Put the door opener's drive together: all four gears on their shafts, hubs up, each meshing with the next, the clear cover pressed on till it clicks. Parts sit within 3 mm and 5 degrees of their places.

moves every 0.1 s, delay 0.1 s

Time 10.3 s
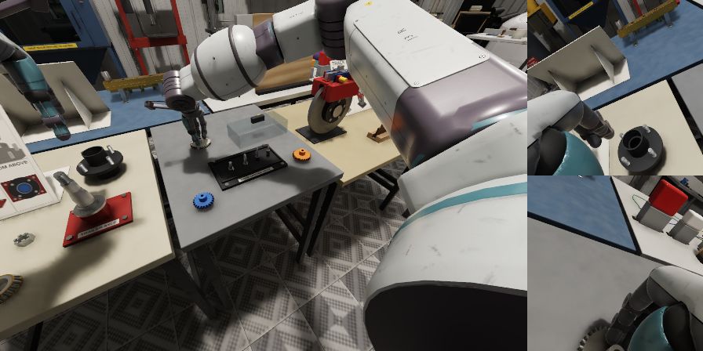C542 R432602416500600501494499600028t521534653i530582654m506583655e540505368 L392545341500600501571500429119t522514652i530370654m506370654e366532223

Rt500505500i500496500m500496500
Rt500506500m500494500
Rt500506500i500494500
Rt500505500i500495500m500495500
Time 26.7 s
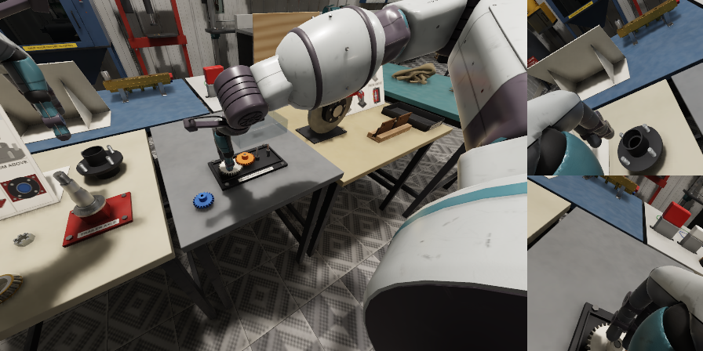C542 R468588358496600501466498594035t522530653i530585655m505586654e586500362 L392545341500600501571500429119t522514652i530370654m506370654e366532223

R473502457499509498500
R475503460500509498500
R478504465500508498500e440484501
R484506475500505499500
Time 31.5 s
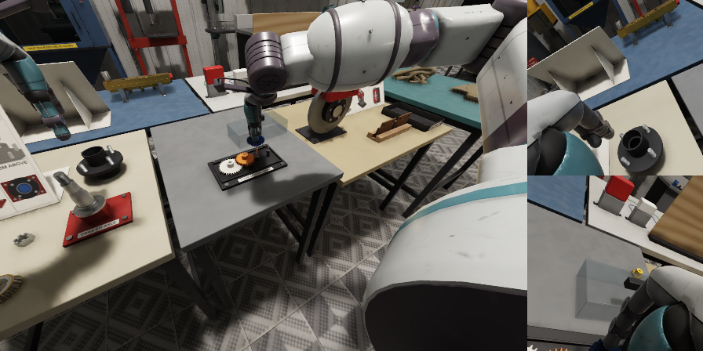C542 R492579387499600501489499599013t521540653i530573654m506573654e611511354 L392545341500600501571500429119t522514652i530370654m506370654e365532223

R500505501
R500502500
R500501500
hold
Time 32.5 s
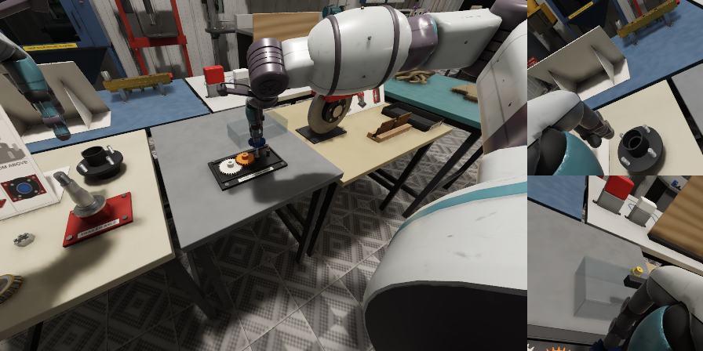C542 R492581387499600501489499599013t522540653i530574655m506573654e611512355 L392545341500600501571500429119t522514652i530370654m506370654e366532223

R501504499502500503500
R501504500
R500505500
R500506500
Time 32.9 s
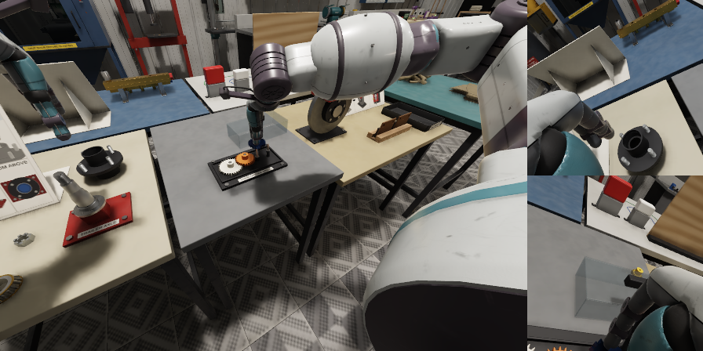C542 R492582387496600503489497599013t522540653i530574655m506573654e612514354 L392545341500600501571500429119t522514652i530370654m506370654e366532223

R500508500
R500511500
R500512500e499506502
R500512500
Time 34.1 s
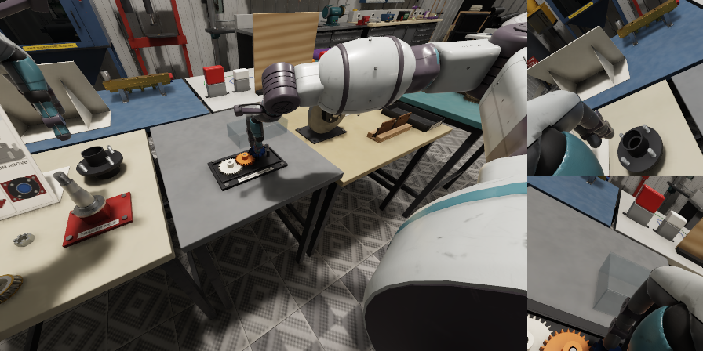C542 R492591387496600502462497592013t522540653i530573655m506573654e620524351 L392545341500600501571500429119t522514652i530370654m506370654e366532223

R500503500500489501500
R500504500500494501500
hold
hold
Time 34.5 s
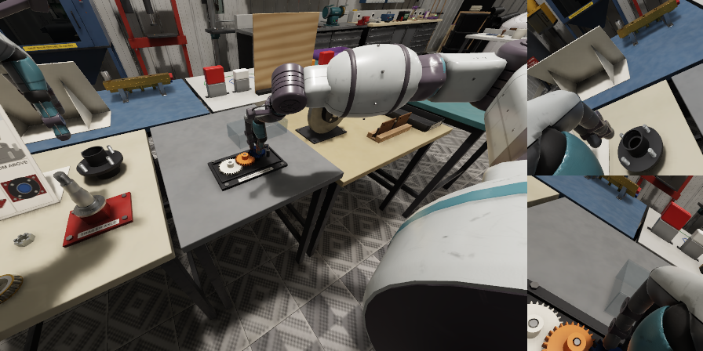C542 R492592387496600502450496586013t521540653i530573655m506573654e623528349 L392545341500600501571500429119t522514652i530370654m506370654e366532223

hold
Rt502510497i499492497m500498499
Rt501503499i500497499m500499500
Rt500499500i500501500m500501500
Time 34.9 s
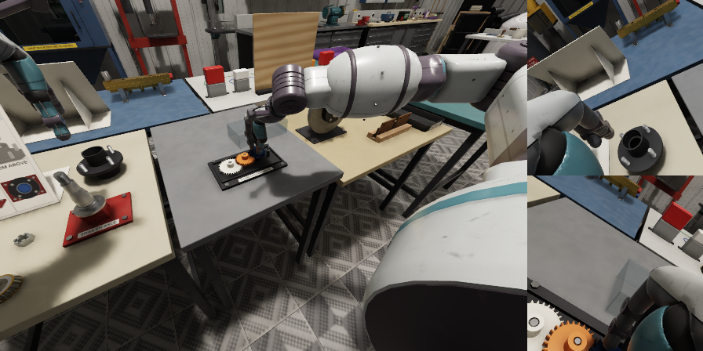C542 R492592387496600502450496587013t521539653i530573655m506573654e623528349 L392545341500600501571500429119t522514652i530370654m506370654e366532223

hold
Ri500501500m500501500
Rt500499500i500501500m500501500
Rt500497500i500503500m500504500
Rt500496500i500504500m500505500
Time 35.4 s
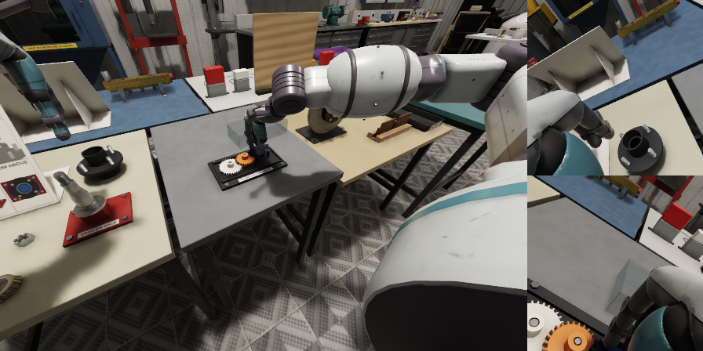C542 R492592387496600502450496587017t521537653i530575655m506575654e623528349 L392545341500600501571500429119t522514652i530370654m506370654e366532223

Ri500503500m500504500
Rt501500500i500503500m500503500
R500499500t501500500i500503500m500502500
R500490501t500497500i500506500m500505500
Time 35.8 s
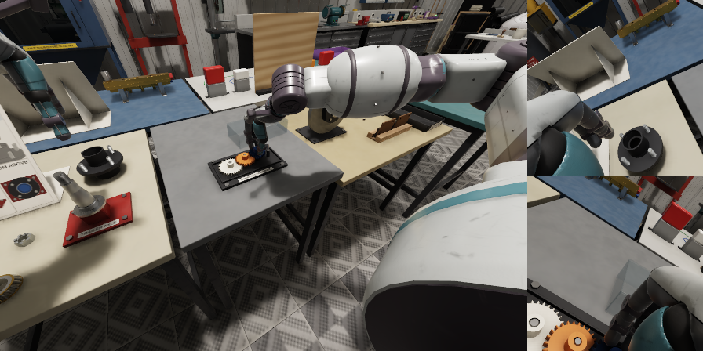C542 R492592387496600502450496587024t521534653i530579655m505580654e623528349 L392545341500600501571500429119t522514652i530370654m506370654e366532223

R500480504t500496500i499506500m500506500
R500473514499504500500
R500471526499508499500
R500480539500511499500
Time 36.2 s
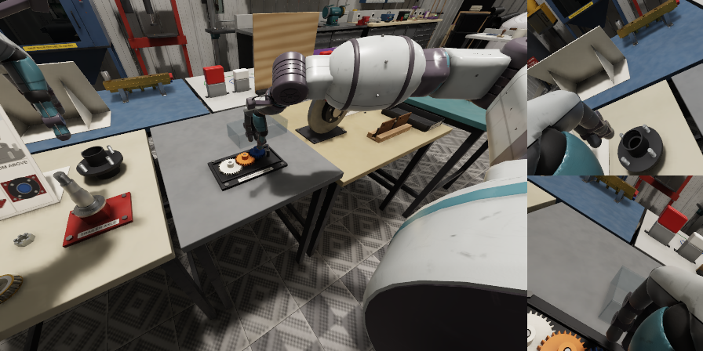C542 R492583391496600501453497588034t521531653i530585655m505586654e621524350 L392545341500600501571500429119t522514652i530370654m506370654e365532223

R499491547500513499500
R500498551500514499500e476480512
R500499552500514499500
R500499552500514500500
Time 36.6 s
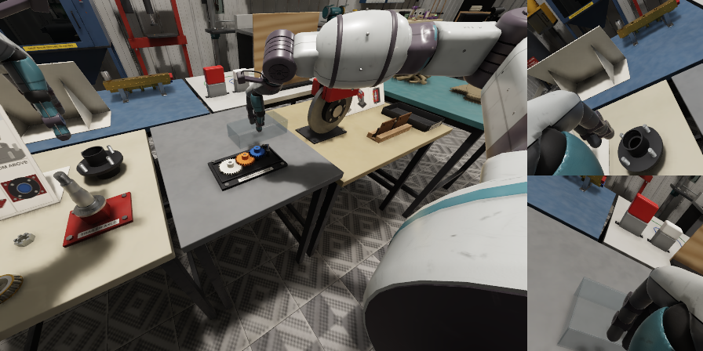C542 R492579411497600501471499596034t521531653i529586655m505586654e612514355 L392545341500600501571500429119t522514652i530370654m506370654e366532223

R500498552501514500500
R500499552501513499500
R500499553501513499500
R500499553501514499500
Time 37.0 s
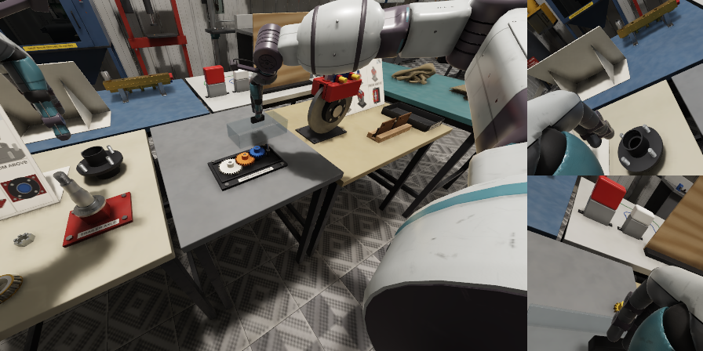C542 R492578433498600500490500600034t521531653i529586655m505586654e598506359 L392545341500600501571500429119t522514652i530370654m506370654e366532223

R500500552501514499500
R500500552501514499500
R500502552501513499500
R500510549501513499500
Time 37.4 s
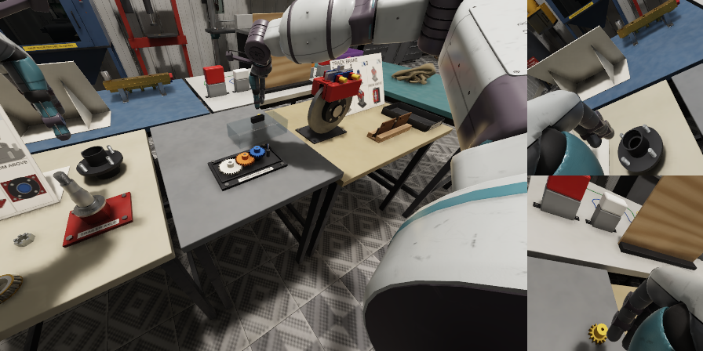C542 R492578455499600499511501599034t521531653i529586655m505586654e581502364 L392545341500600501571500429119t522514652i530370654m506370654e366532223

R500521543501511499500e461511512
R500530529502507499500
R501533516
R501526506
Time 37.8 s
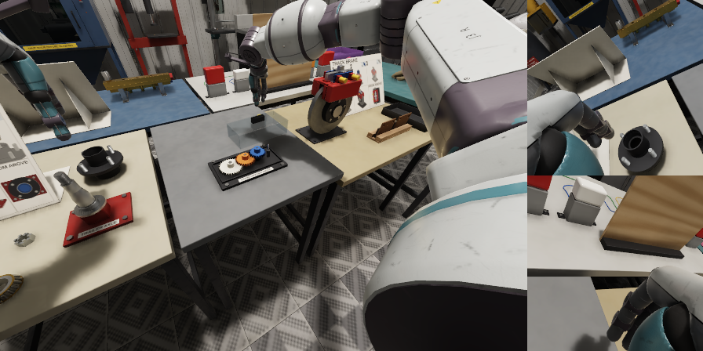C542 R491587471500600499524501597034t521531653i529586655m505586654e568507368 L392545341500600501571500429119t522514652i530370654m506370654e366532223

R501516501
R500508500
R500504500
R500502500
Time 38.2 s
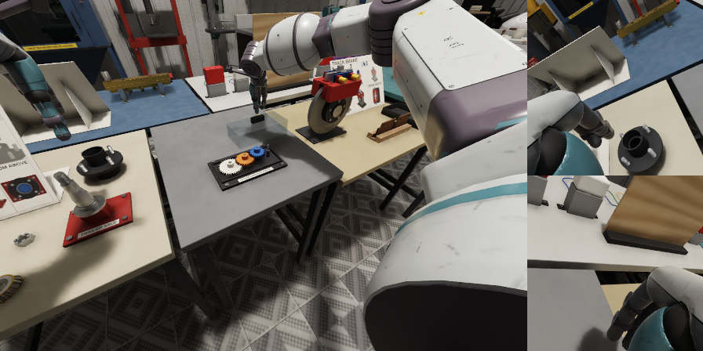C542 R491594472500600501524499597034t521531653i529586655m505586654e567509369 L392545341500600501571500429119t522514652i530370654m506370654e366532223

hold
hold
hold
R501506499t500503500i500497500m500497500
R502512499500501501500m500499500
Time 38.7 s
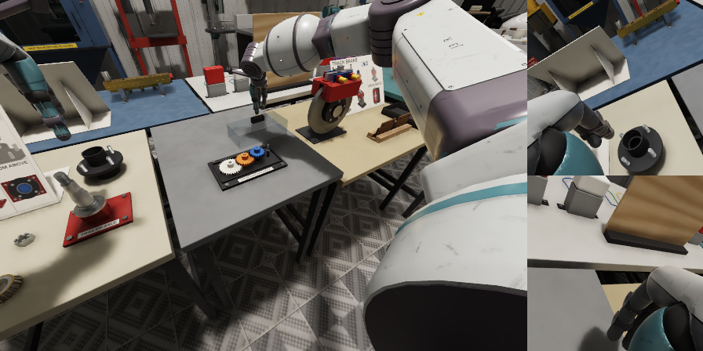C542 R491594472500600501524499597034t521531653i529586655m505586654e567509369 L392545341500600501571500429119t522514652i530370654m506370654e366532223

R502516499t501508499i500494499m500498500
R501516499t500501500i500499500m500498500
R501514499500501500500t500503499i500497499
R500510500t499498500i500501500
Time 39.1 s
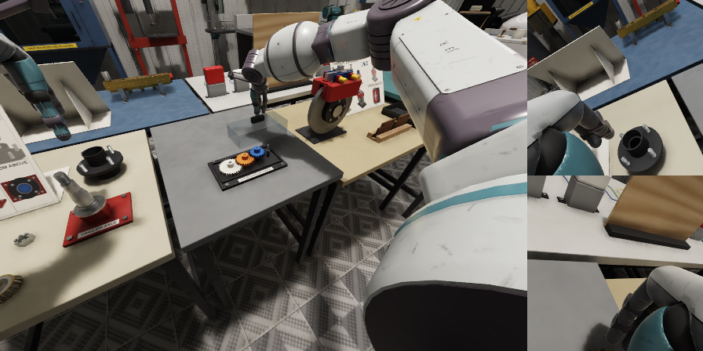C542 R492601471499600501525500597026t522536653i529581654m505583654e567511369 L392545341500600501571500429119t522514652i530370654m506370654e366532223

R500505500
Rt500498501
hold
Ri500499500m500499500
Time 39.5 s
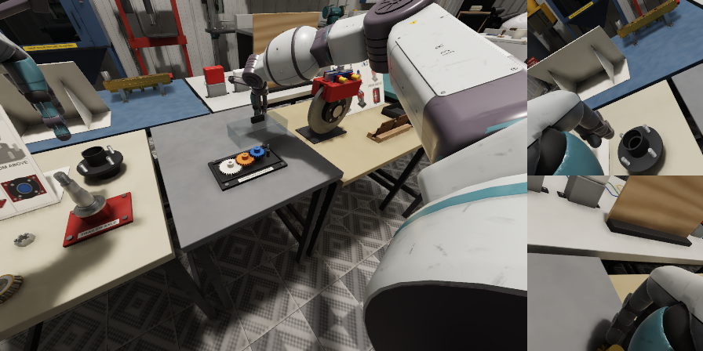C542 R492602471499600501526499597027t521534653i529582654m506582654e566512370 L392545341500600501571500429119t522514652i530370654m506370654e366532223

Rt500504500i500496500m500495500
Rt500505500
Rt500505500i500496500m500495500
Rt500504500i500496500m500495500
Rt500504500i500496500m500495500
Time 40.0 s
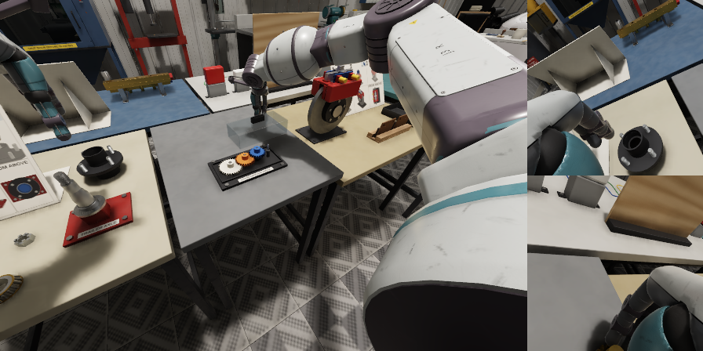C542 R492602471499600501526499597018t522538653i529578654m506577654e566512370 L392545341500600501571500429119t522514652i530370654m506370654e366532223

Rt500499500i500501500m500495500
Rt500499500m500495500
Rt500505498i500497499m500499499
Rt501511498i500493499m500499499
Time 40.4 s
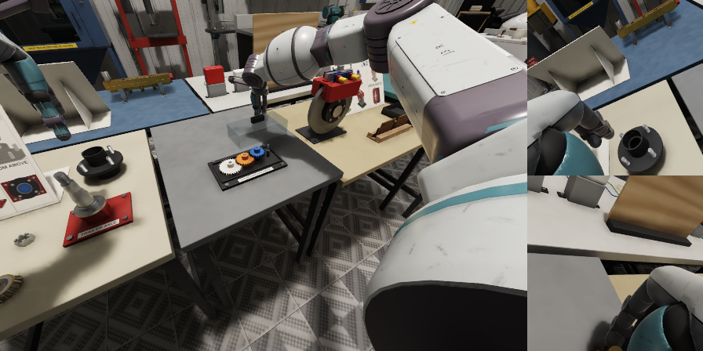C542 R492602471499600501526499597017t522537654i529578654m505572655e566512370 L392545341500600501571500429119t522514652i530370654m506370654e366532223

R500498500
R500488500t500508498i500495499
R500476499t500508498i500494498
R500462494500499500500t500509497m501497498
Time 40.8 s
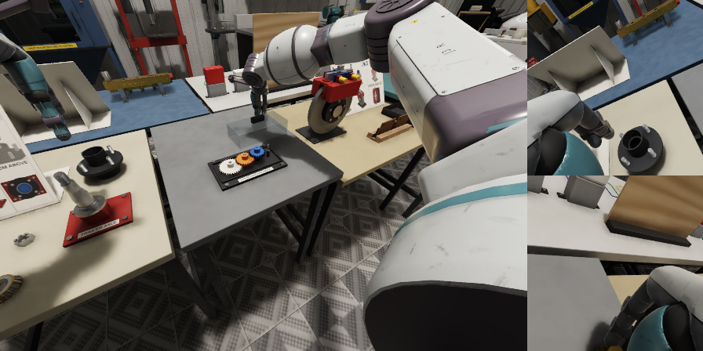C542 R492599471499600501526499597013t522541653i530576655m505574655e568510369 L392545341500600501571500429119t522514652i530370654m506370654e366532223

R501455486500497500500
R503457474500495500500t501510497i500493498
R505465462499494500500t501512497i500492498m500496499
R506477453499494500500t501513496i500491497e542495487
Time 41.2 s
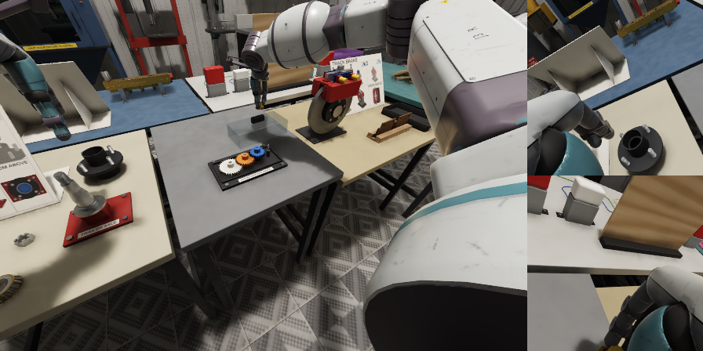C542 R493582463499600502520499598013t521541653i530575655m506574654e580503365 L392545341501600501571500429119t522514652i530370654m506370654e366532223

R506487448499493500500m500495498e543502487
R507495446499493500500t502513496i499491497e541506487
R507498445499493499500e538509487
R506499444498493499500e535513488
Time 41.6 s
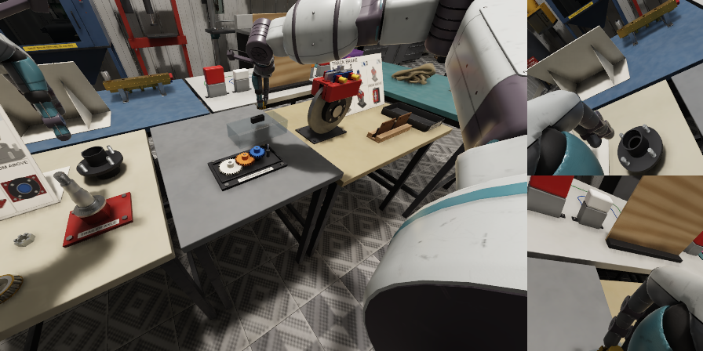C542 R496576441499600502511498599012t521541653i530575654m506573654e598505359 L392545341501600501571500429119t522514652i530370654m506370654e366532223

R506499444498493500500
R507499445498493500500
R507499445498493499500
R507499445499493499500
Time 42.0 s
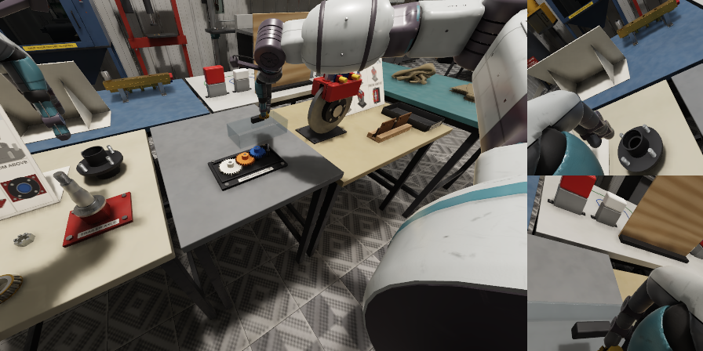C542 R499575417499600502500498600012t521541653i530575654m506573654e612512354 L392545341501600501571500429119t522514652i530370654m506370654e366532223

R506501446499493500500
R505509453498494500500
R504517464498496499500
R502520480
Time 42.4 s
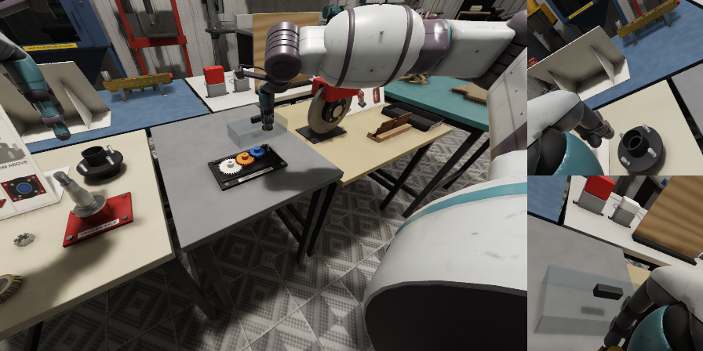C542 R502577396499600502491498600012t521541653i530575654m506573654e620520351 L392544341500600501571500429119t522514652i530370654m506370654e366532223

R500517492499499500500
R500511498
R500506500
R500502500499500500500
